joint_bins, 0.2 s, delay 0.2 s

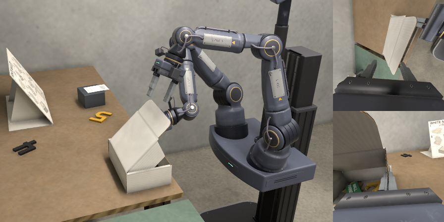R joints -8 41 25 123 -145 74 137, 550 -57 115, 98 -2 -19, -3 -100 -2, 2. L joints -73 36 -64 69 -3 74 -65, 522 79 305, 45 15 -88, -87 -15 -47, 66. Torso joints 403. Base. Camera 975 1242 844, -35 -83 -43, -93 38 2

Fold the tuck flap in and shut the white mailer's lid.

128 128 128 128 128 128 128 0 147 137 146 114 144 129 118 154 128 128 128 128
